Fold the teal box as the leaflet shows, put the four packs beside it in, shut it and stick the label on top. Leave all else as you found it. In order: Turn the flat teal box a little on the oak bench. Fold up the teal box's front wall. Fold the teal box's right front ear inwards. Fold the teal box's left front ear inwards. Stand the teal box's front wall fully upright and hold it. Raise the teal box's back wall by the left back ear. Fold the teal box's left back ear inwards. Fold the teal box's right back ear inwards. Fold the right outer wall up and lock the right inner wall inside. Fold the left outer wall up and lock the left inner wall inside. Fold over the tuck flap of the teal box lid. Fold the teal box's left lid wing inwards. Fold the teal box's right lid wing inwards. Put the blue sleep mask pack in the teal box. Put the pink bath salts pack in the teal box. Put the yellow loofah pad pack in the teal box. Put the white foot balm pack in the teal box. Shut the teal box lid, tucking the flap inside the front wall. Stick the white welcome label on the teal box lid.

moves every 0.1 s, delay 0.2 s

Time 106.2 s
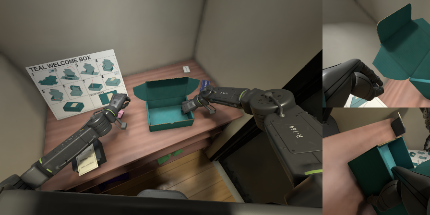C554 R538669361501594533404511473003t514525604i517541603m504540603r490538601l478539591e576578301 L459635356520578559476562426000t513469604i518456606m503457606r489457602l477456592e397608257 E503554

L506500540502505500500t500495498i500504498m500502499
Lt502481492i499511495m501505497
Lt501488495i499508497m500503498
Lt501498499i499503499m500500499
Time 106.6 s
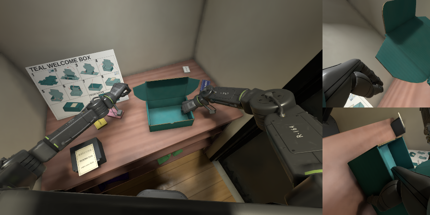C555 R538669360501594533404510472003t514525604i517541603m504540603r490538601l478539591e576578301 L458636376531574559466567434000t513466605i518457606m503459605r489458602l477456592e400604272 E503554

Lm500501500
Lt501499499i499503499m500501500
hold
hold
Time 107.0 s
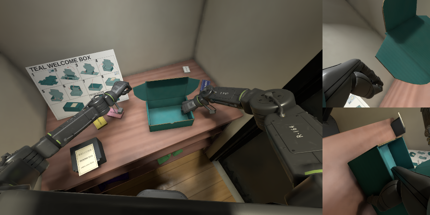C554 R538669361501594533404510473003t514525604i517541603m504540603r490538601l478539591e576578301 L459636378531574559465567434000t512465604i518458605m503459605r489458602l477456592e401604274 E503554

L502501500i500503499
hold
hold
hold
L514499498
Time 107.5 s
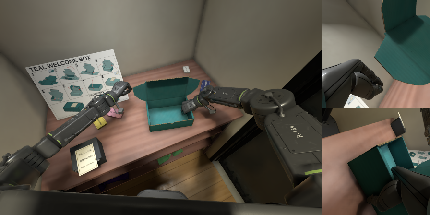C554 R538669361501594533404510473003t514525604i517541603m504540603r490538601l478539591e576578301 L459636377531574559465567434000t512466604i518458605m503460605r489458602l477456592e401604274 E503554

L526499493
L525498481500499500500
L515499469500497500500
L509501462500495500500i499505498m500502500r500504500l500502500e498515467
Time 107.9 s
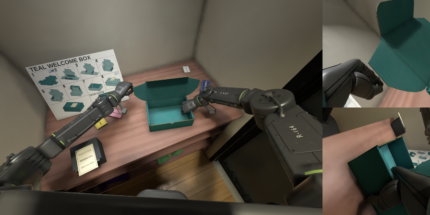C555 R538669361501594533404510472003t514525604i517541603m504540603r490538601l478539591e576578301 L465635376531574559465567434000t512466604i518458605m503460605r489458602l477456592e403605274 E503554

L509502461500494500500l500504500
L513502467500493500500
L518502472500492500500t503481492i499512494m501505497
R499509499501500499500 L523501478500491500500t506467481i497520489m501509494
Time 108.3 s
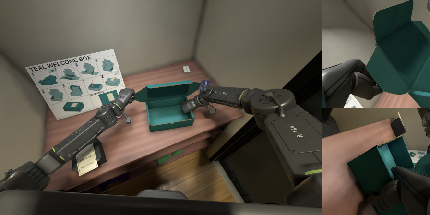C555 R538668360501594533404510472003t514525604i518541603m504540604r490538601l478539591e576578301 L468635363528574561469567432000t512466604i518459605m503461605r489461603l477459592e403610264 E503554

L527500483500491500500t508461472i498523486m501509493r500496500l500496499
L530498490501490500500t508463473
L531496497501489500500t508466474m500510493r500497500
L532494505502488500500t508468475i497521487
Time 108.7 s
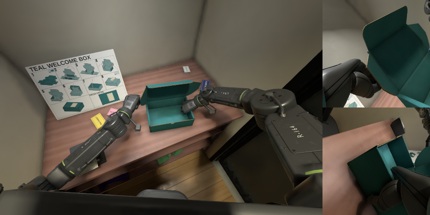C555 R538668360500594533405510472003t514526604i518541603m504540604r490538601l478539591e576578301 L476636356521574563477567429000t512459602i518460605m504460605r489460602l477459592e410617256 E503554

L532495511503488500500
L530496519504488499500e552511510
L527497526505488499500t507470478i497519489m501510494e544504522
L523499533505489500500t505477485i499514493m500508496e532497533
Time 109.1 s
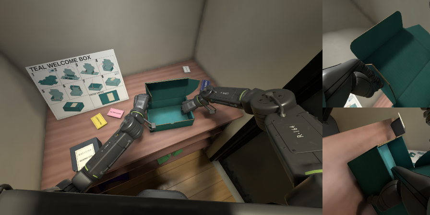C554 R538668361501594533404510472003t514526604i518541603m504540604r490538601l478539591e576578301 L486634357512573568487569429000t511459601i518461604m504459604r489458602l477456591e426624254 E503554

L517501535505490500500t503484490i499510496m500505498e523493538
L510501526t502493495i501505498m501502499e513493529
L504500514502497500500t502501499i503500500m501500500e506495515
Lt501504500i503498501m501499501e502498505
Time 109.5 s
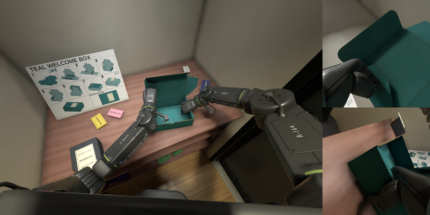C555 R538668361501594533404510472003t514526604i518541603m504540604r490539601l478539591e576578301 L493634368503568573497573432000t509460601i515461604m502459605r489458602l477456591e439625263 E503554

Li501497501
L500501501t499503500
L500501499
L502501491e494501497
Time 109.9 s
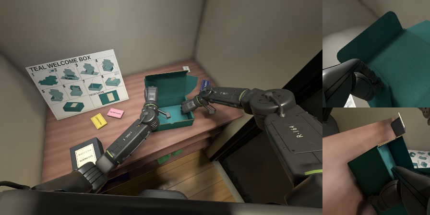C554 R538669361501594533404510472003t514526604i518541603m504540604r490539601l478539591e576578301 L493634370502568574498574433000t511463601i519460605m503460605r489458602l477456591e440624266 E503554

L503501481499501500500e490502492
L504501474494505502500e485502488
L504500472489510505500e480500489
L505499471486514507500e473497496
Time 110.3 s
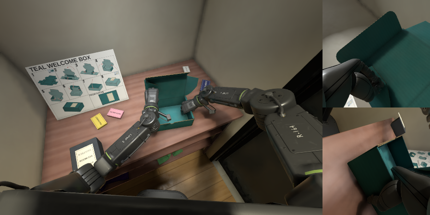C555 R538668360501594533404510472003t514526604i518541603m504540604r490539601l478539591e576578301 L494634367502568574497574432000t511463601i519460605m503460605r489458602l477456591e439624265 E503554

L506500472484516507500
L509504475484517507500
L513509479483518507500
L517514487483518508500i500499500
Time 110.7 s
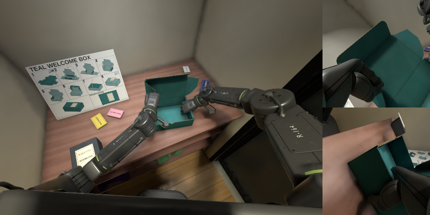C554 R538668361501594533404510472003t514526604i518541603m504540604r490539601l478539591e576578301 L496634355507579561481561423000t511464601i520460605m503459605r489458602l477456591e431623263 E503554

L520517496483517508500
L520520502484517507500
L518523505483517507500m500501500
L515526505483517507500
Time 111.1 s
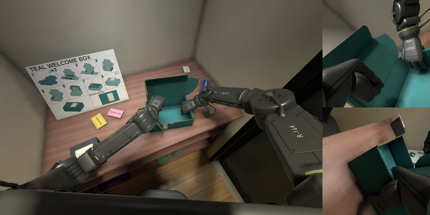C555 R538668361501594533404510472003t514526604i518541603m504540604r490539601l478539591e576578301 L502639350510590543459543419000t510464601i519461604m503459605r489458602l477456591e425619270 E503554

L511527506483517507500
L507529505484517507500t500499500
L504529504484516507500
L502530503484516507500m501501499
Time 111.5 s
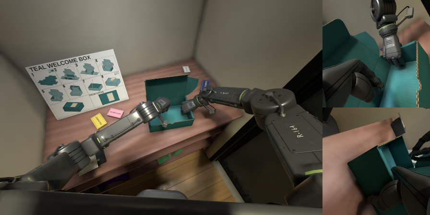C555 R538668360501594533404510472003t514526604i518541603m504540604r490539601l478539591e576578301 L507648351508597522440522423000t510464601i519461604m503459606r489458602l477456591e426614281 E503554

L501530503484515507500
L500530502489511505500
L500529501m500501499
L499527500
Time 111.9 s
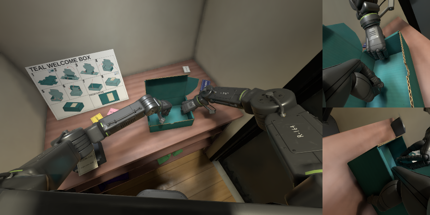C555 R538668360501594533404510472003t514526604i518541603m504540604r490539601l478539591e576578301 L508658351502600505427505432000t510464601i519461604m503459606r489458602l477456591e429608290 E503554

L499523500
L500517501
Rt504536482i499486493m500493496 L500512501
R499505499t501513497i499495498m500497499r500499500 L499508500
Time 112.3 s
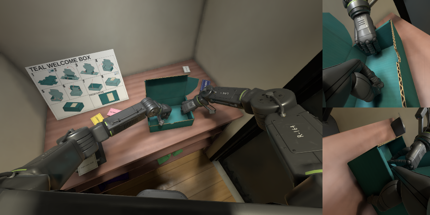C555 R538668360501594533404511472003t514526604i518541603m504540604r490539601l478539591e576578301 L507667351500600500424500436000t510464601i519461604m503459605r489458602l477456591e433608291 E503554

R499501499t500499500i500501500m501500500r500501500l500501500
R499500500t501499500i501501500m502501500r500501500l500502500 Lt500499500
R500500499501501500500t501499500i501502500m501502500r500502500l500503500 Lt500499500
R502497498502506502500t500499499i500502500m500503499r500503500l500503500
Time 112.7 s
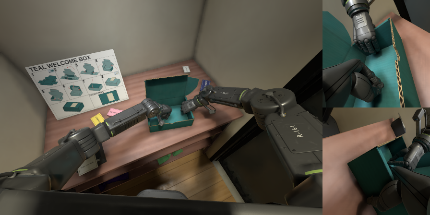C555 R538668360501594533405511472005t514524605i517542604m503541604r490539602l478539591e576577301 L508669352500600501423501436000t510465601i519462604m503460604r489458602l477456591e434608291 E503554

R504494496504511504500t500496500i500507501m500508500r500508500l499507500 Lt500499499m499498501
R505491494505515505500t499492500i500515501m500514501r500514501l499514501
R506486492505517506500t499490500i500516501m500515501r500517501l499516501 Lt501500499m499498502
R506473491499515509500t499496500i500511501m500511501l499512501
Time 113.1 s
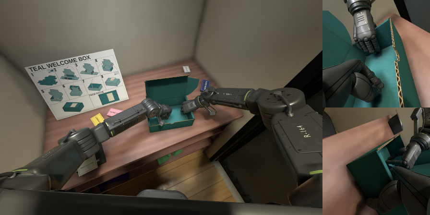C555 R538667359501594535402508480015t514520604i518548604m504547604r490545601l477545591e580576299 L508669351500600501423501436000t510465601i519462604m503461603r489458602l477456591e434608290 E503554

R505459491494513512500t499509500i500497500m500496500r499495500l500496500
R506456493494512514500t500510500i500496500m500496500r499494500l500494500 Lm500497502
R508461495496512516500t500509500i500495500m500495500r500494499l501493499
R512468500499513517500t500506500i500496500m500496500r500498499l501493500
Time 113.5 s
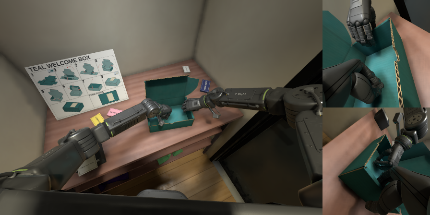C555 R540657356497594534400497498025t513519605i518558605m504556605r489555603l476555592e591569296 L508669351500600501423501436000t510466601i519462604m503461603r489458602l477456591e433608291 E503554

R515472504501514517500i500496500m499500500 Lm499497502
R519478510501514517500t500504500i500495500m500502500r500501500l500495500
R521483515501514517500t500505500i500496500l500496500
R523487518501514517500t500505500i500495500m500501500
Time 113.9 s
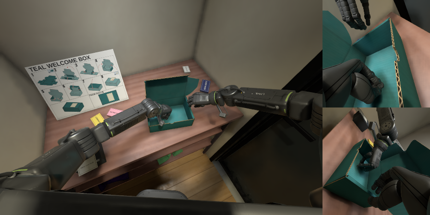C555 R543647356486593535403480512014t513526605i518553605m503552605r489552602l477547592e602567288 L508669352500600501423501436000t511466601i519462604m503461604r489458602l477456591e434608291 E503554

R523490520502515517500t500505500i500495500
R523491520502515517500t500505500i500495500
R523492521502515517500t500505500i500495500
R523492521501515516500t500504499m500499500r500499500l500503500
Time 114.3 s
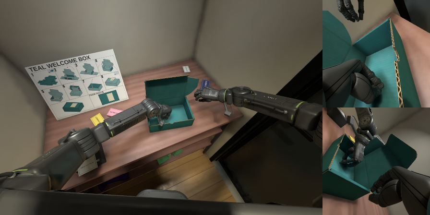C555 R551641362473588540412461527007t513532605i518548605m503555605r489553602l477544592e606573282 L508669352500600501424501436000t511466601i519462604m503461603r489458602l477456591e433608291 E503554

R522492521501515516500t502517492i499490496m500494498r500498499l500502500
R518492523502515516500t500502500i500497499m500495500r500495500l500500499
R512493526502515517500m500496501 Lt500499500
R504495528502515517500m500497501r500496500l500499500 Lt500499500i502496501
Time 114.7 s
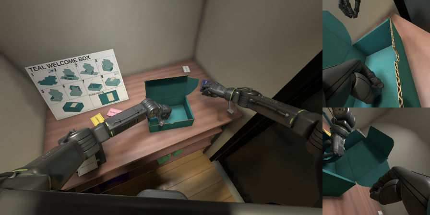C555 R559638370463580547430443542000t512538603i517544606m503552604r489552602l477545592e606580278 L508669352500600501424501436000t511466601i519462604m503461603r489458602l477456591e433608291 E503554

R496498529502514516500m500495500r500495500 Lt500499500
R489500528501512514500m500494500r500495500 Lt501500500
R484501527501510511500m500495500r500495500
R482500527t501506498i499496499m500499499
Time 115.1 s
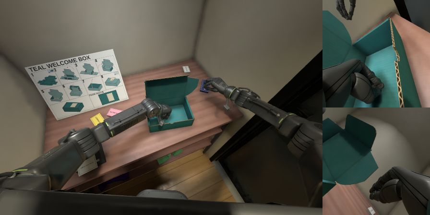C555 R561636380457571556451430551000t512536605i518544606m503547605r489546602l477544592e600587279 L508669352500600501424501436000t510466601i519463604m503461603r489458602l477456591e433608291 E503554

R482500526
R487499519t501505498
R492499510t501505498
Lt500499500
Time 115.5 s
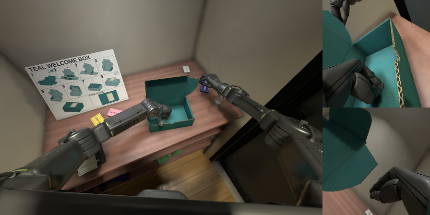C555 R557636388455567559460426554000t512537605i517544606m503545605r489542602l477544592e590591286 L508669352500600501424501436000t511466601i519463604m503461603r489458602l477456591e433608290 E503554

hold
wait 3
R499499498
Lt500500499
Rt501504499i500496499
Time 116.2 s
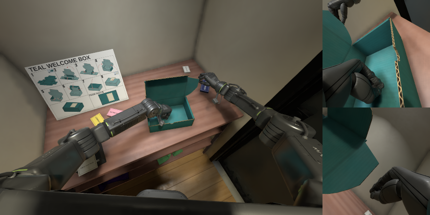C555 R555636391456567560460426554000t512537604i517544606m503545605r489542602l477544592e586590288 L508669351500600501424501436000t510466601i519463604m503461603r489458602l477456591e434608290 E503554

hold
hold
R485500494500499500500 L498508498
R474500488
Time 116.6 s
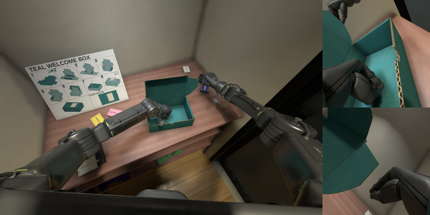C555 R555636390456567560460426554000t512537604i518544606m503545605r489542602l477544592e587590288 L508669351500600501424501436000t510467600i519463604m503461603r489458602l477456591e433608290 E503554

R480498478499499500500
R494496471499500499500e531500476
R504498463498501499500i500497499
R504500458498502498500t501504498
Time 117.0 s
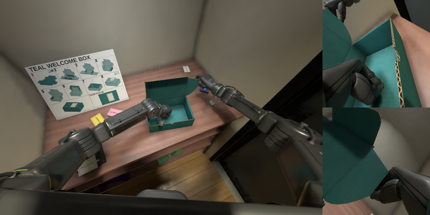C555 R550636386456567559459426554000t511537604i518544606m503545605r489542602l477544592e590592285 L508669352500600501424501436000t510467600i519463604m503462603r489458602l477456591e434608290 E503554

R499500460497502498500
R493500464497502498500
R485499469497503498500
R479498473497504497500 L497508498m499496503
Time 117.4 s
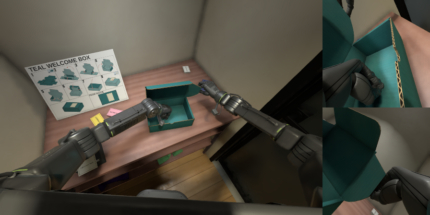C555 R550636373458570558459429557000t511536604i518543606m503545605r489542602l477544592e601593273 L508669352500600501424501436000t510467600i519463604m503462603r489458602l477456591e433608291 E503554

R474496479497505498500
R470494486498506498500
R467494494500508500500
R466495501502510501500
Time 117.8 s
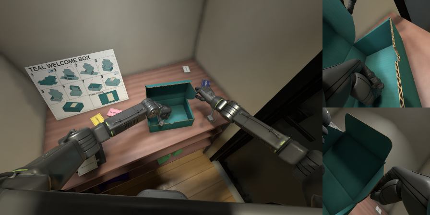C555 R543635364463573557461432562000t511536604i518543606m503545605r489542602l477544592e603598264 L508669352500600501424501436000t510467600i519463604m503462603r489458602l477456591e434608291 E503554

R466496509504512502500
R467497516505513502500 Li501495502
R469500523505512502500t501504498
R472502527504511502500
